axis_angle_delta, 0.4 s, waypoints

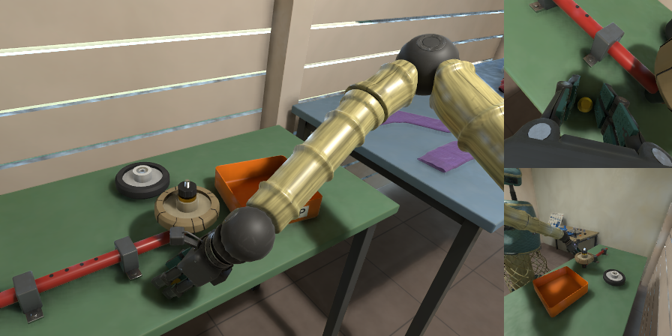R 718 -84 30, 61 13 -78, 21 -98 0, 38. Camera 347 275 628, 43 -72 -54, -82 -56 9

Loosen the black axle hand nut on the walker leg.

position: 0.2 0.0 0.7; rotation: 0.57 0.64 -0.52 0.2; gripper: 3.9
